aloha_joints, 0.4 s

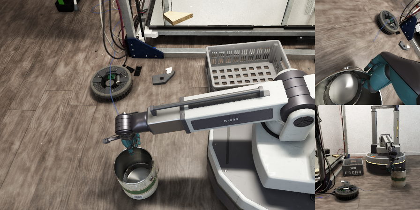R joints -9 78 99 -14 -75 76, 632 75 166, -18 35 -92, 40 -83 -39, 19, tips 15 31 122, 21 67 123, 4 63 123, -12 65 119, -27 63 108. Torso joints 12. Camera 302 600 1239, 19 -58 -79, -98 -18 -11
[-0.159, 1.366, 0.099, -0.239, -1.309, 1.327, 0.20, 0.015, 0.031, 0.122, 0.021, 0.067, 0.123, 0.004, 0.063, 0.123, -0.012, 0.065, 0.119, -0.027, 0.063, 0.108, 0.012]

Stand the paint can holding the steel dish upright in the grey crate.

[-0.160, 1.325, 0.104, -0.244, -1.269, 1.340, 0.08, 0.015, 0.037, 0.122, 0.021, 0.064, 0.123, 0.004, 0.055, 0.123, -0.012, 0.059, 0.119, -0.027, 0.059, 0.108, 0.012]
